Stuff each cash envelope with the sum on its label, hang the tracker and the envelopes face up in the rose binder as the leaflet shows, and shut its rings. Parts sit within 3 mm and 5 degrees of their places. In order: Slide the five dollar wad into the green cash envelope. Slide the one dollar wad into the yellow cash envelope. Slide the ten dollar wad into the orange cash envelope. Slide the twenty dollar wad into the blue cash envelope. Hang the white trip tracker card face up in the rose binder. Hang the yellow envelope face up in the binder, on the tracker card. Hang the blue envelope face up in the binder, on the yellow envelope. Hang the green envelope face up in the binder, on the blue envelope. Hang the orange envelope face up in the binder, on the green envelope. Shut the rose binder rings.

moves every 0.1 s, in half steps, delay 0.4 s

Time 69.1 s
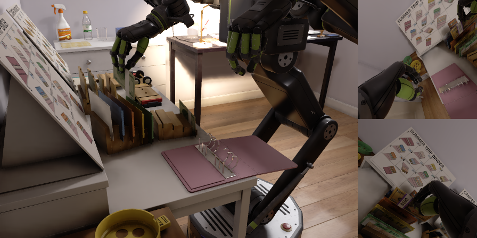C524 R464551449468594490424468444000t516546622i521558627m504558625r490540566l479539559e469497538 L534538401500600501590500544011t515466624i524440625m506439625r490460566l478461559e618531400

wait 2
R503504506494498503500
R505510507487496507500
R505516507487496507500
R505518507490498506500
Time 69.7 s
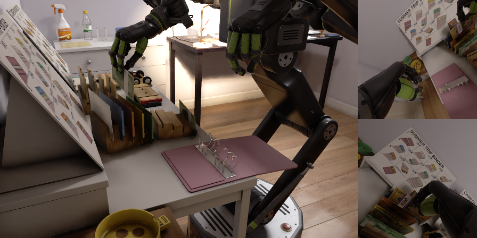C524 R464551449468594489424467444000t516546622i521558627m504558625r490540566l479539559e469497538 L534538401500600501590499544011t515466624i524440625m506439625r490460566l478461559e618531400

R503520504494498503500
R497518501
R492510498
R490504497
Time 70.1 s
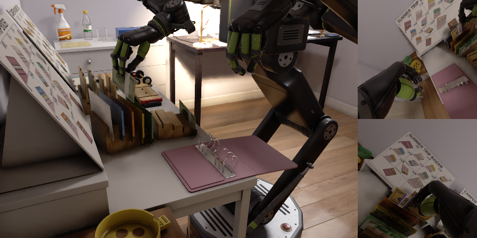C524 R465554450464591481427459445000t516546622i521558627m504558625r490540566l479539559e467500540 L534538401500600501590500544011t515466624i524440625m506439625r490460566l478461559e618531400

R491500495
R493502496
R497506498501500498500
R498510499502500497500
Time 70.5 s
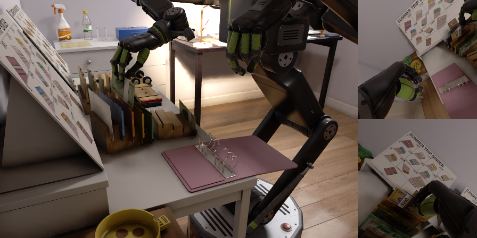C524 R463557449464591480427459445000t516546622i521558627m504558625r490540566l479539559e467502540 L534538401500600501590500544011t515466624i524440625m506439625r490460566l478461559e618531400

R500512500502500497500
R502516501500500496500
R501520503498500495500
R497524505495500493500
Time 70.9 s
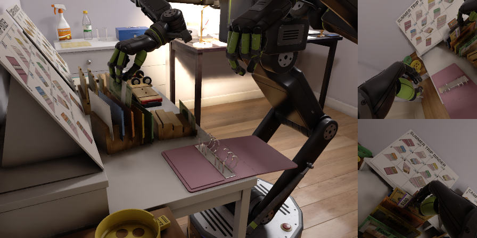C524 R462559447465592480427460445000t516546622i521558627m504558625r490540566l479539559e467503539 L534538401500600501590499544011t515466624i524440625m506439625r490460566l478461559e618531400

R494526506494500490500
R493526508495498488500
R494522506495498488500
R495518504496500491500
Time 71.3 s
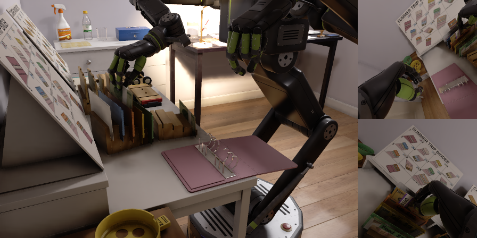C524 R462564447469593479425463445000t516546622i521558627m504558625r490540566l479539559e467506540 L534538401500600501590499544011t515466624i524440625m506439625r490460566l478461559e618531400

R499510502
R501502503
hold
hold
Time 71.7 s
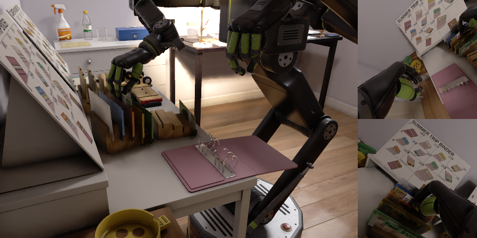C524 R461570448477594476423467446000t516546622i521558627m504558625r490540566l479539559e466510543 L533538401500600501590500544011t515466624i524440625m506439625r490460566l478461559e618531400

R501498503t500501499i500494498m500499500
R501500503t500501500i500498499m500499500
Rt500499500i500501500m500501500
R502494501t500498500i499504500m500504500
R503476502t500497500i499505500m499505500
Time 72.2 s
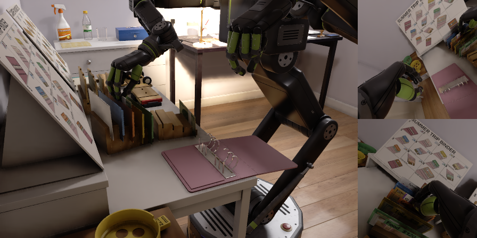C524 R461570448477594476423468446000t516546622i521558627m504558625r490540566l479539559e466510543 L534538401500600501590499544011t515466624i524440625m506439625r490460566l478461559e618531400

R510458506501502498500
R539456517505508496500t500495501i501502500m501499500
R569464527506514494500t499494501i502500500m502498500
R587478533507516492500t499494501i502498499
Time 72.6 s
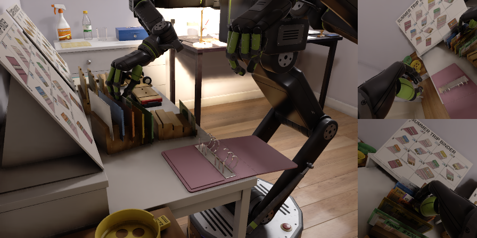C524 R461569448477594476422468446003t516543623i521561626m503561625r490540566l479539559e466509543 L534538401500600501590499544011t515466624i524440625m506439625r490460566l478461559e618531400

R595492535508518490500t499495501i502498499m502499500
R597500536509520491500
R596508537509520491500
R592524536508518490500
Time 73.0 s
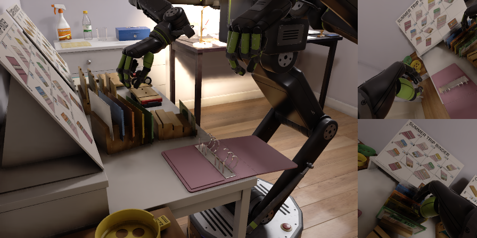C524 R474561453479596481417473452010t515537624i522562626m505560625r490540566l479539559e467505540 L534538401500600501590500544011t515466624i524440625m506439625r490460566l478461559e618531400

R586540534509516491500e530562450
R571554528508514493500e529584461
R553560520506512494500e527574472
R532552513e519558486
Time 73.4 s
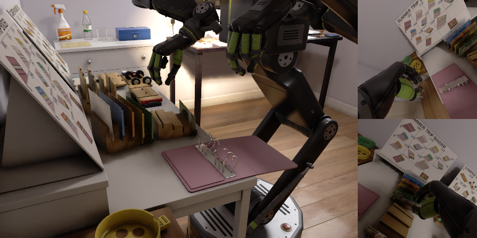C524 R494564461484598489409481463011t515534624i524561625m506560625r490540566l479539559e472507529 L534538401500600501590499544011t515466624i524440625m506439625r490460566l478461559e618531400

R516536509501502498500e513548498
R506518506e509532500
hold
hold
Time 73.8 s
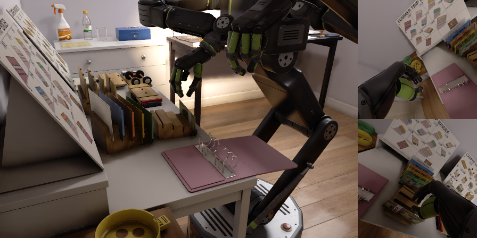C524 R506575465487599495406486469011t515534624i524561625m506560625r490540566l479539559e477523524 L534538400500600501590500544011t515466624i524440625m506439625r490460566l478461559e618531400

hold
hold
R501498503
hold
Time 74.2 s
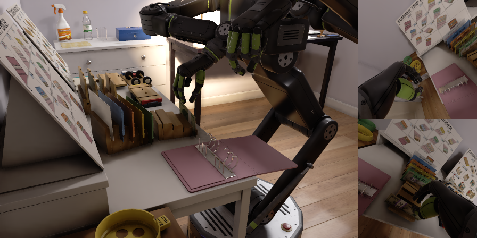C524 R507578466488599495406487470011t515534624i524561625m506560625r490540566l479539559e478527524 L534538401500600501590499544011t515466624i524440625m506439625r490460566l478461559e618531400

hold
R502508501501502503500
R503520502500504504500e512528495
R503528502e513540501
R503528504e511536504
R501522503499500502500e507526504
R499516502e507522504
R501508503e503512502
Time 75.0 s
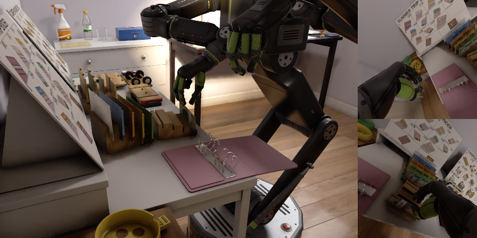C524 R507581465486599496405485471011t515534624i524561625m506560625r490540566l479539559e480532524 L534538401500600501590499544011t515466624i524440625m506439625r490460566l478461559e618531400

hold
hold
hold
Rt502511498i498497500m499497500
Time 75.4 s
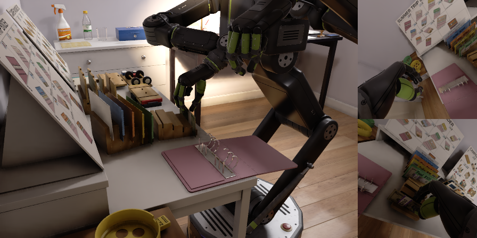C524 R507586465485599495405484471011t515534624i524561625m506560625r490540566l479539559e481536525 L534538401500600501590500544011t515466624i524440625m506439625r490460566l478461559e618531400

hold
Rt502511498i498497500
Ri499496500m499499500
Rt501507498i499495499
Rt501510497i499494499m499498499
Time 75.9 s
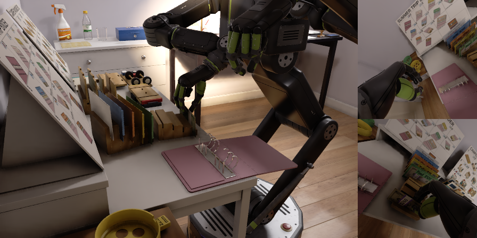C524 R507586465485599495405484471002t516541623i522559626m505558626r490540566l479539559e481536525 L534538401500600501590500544011t515466624i524440625m506439625r490460566l478461559e618531400

Rt501512494i499493497m499497498
Rt501513494m499496498
Rm500495498
Rt501514494m501495498
hold
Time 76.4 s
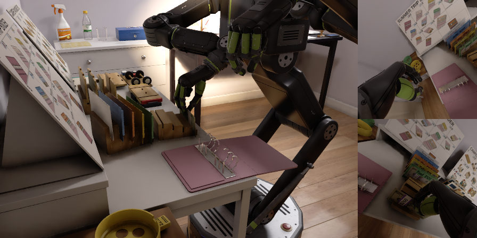C524 R507586465485599495406484471000t516545623i521557626m504558625r490540566l479539559e481536525 L534538401500600501590500544011t515466624i524440625m506439625r490460566l478461559e618531400

hold
R499476502
R497452501e493458487
R496428500e487424482
R495410497e487410482
R492404498500498500500e487406490
R486404497501496503500e489416499
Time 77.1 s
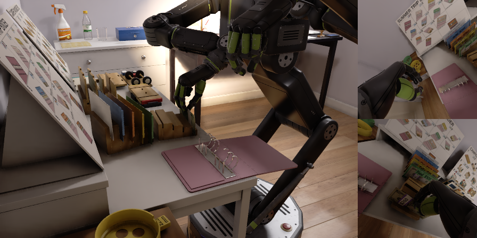C524 R507583465485599495406484471000t516546622i521557626m504558625r490540566l479539559e480532524 L534538401500600501590499544011t515466624i524440625m506439625r490460566l478461559e618531400

R468414491500494504500e488426509
R448428482501490507500e485418523
R432448474500488509500e486422529
R423464471500486512500e489430533
